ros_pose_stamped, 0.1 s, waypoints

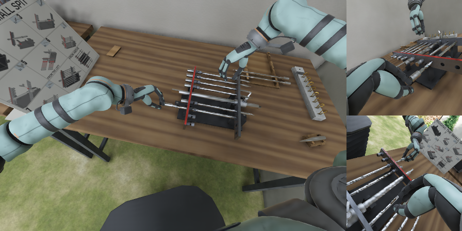R 480 -326 147, -18 -6 -98, 23 97 -10, 16, tips 13 25 104, 18 54 105, 4 54 106. L 468 -71 73, -25 -52 -82, -66 71 -24, 3, tips 13 -32 105, 18 -47 105, 3 -47 105. Base. Camera 174 -22 484, 50 -17 -85, -25 -97 5
right_pose: {position: {x: 0.4797, y: -0.3260, z: 0.1471}, orientation: {x: -0.119, y: -0.988, z: 0.041, w: 0.088}}
right_gripper: {position: 0.0159}
right_thumb: {thumb_x: 0.0128, thumb_y: 0.0252, thumb_z: 0.1045}
right_index: {index_x: 0.0177, index_y: 0.0537, index_z: 0.1050}
right_middle: {middle_x: 0.0037, middle_y: 0.0537, middle_z: 0.1055}
left_pose: {position: {x: 0.4684, y: -0.0709, z: 0.0732}, orientation: {x: 0.318, y: -0.899, z: 0.211, w: 0.213}}
left_gripper: {position: 0.0031}
left_thumb: {thumb_x: 0.0128, thumb_y: -0.0317, thumb_z: 0.1047}
left_index: {index_x: 0.0177, index_y: -0.0473, index_z: 0.1053}
left_middle: {middle_x: 0.0034, middle_y: -0.0475, middle_z: 0.1051}
base: {forward: 0.0000, left: 0.0000, turn_left: 0.000}

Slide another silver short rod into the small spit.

right_pose: {position: {x: 0.4794, y: -0.3253, z: 0.1469}, orientation: {x: -0.115, y: -0.989, z: 0.042, w: 0.088}}
right_gripper: {position: 0.0165}
right_thumb: {thumb_x: 0.0129, thumb_y: 0.0258, thumb_z: 0.1045}
right_index: {index_x: 0.0177, index_y: 0.0540, index_z: 0.1050}
right_middle: {middle_x: 0.0037, middle_y: 0.0534, middle_z: 0.1054}
left_pose: {position: {x: 0.4659, y: -0.0806, z: 0.0732}, orientation: {x: 0.318, y: -0.898, z: 0.217, w: 0.214}}
left_gripper: {position: 0.0033}
left_thumb: {thumb_x: 0.0136, thumb_y: -0.0317, thumb_z: 0.1046}
left_index: {index_x: 0.0180, index_y: -0.0473, index_z: 0.1053}
left_middle: {middle_x: 0.0033, middle_y: -0.0468, middle_z: 0.1055}
base: {forward: -0.0003, left: 0.0002, turn_left: 0.000}
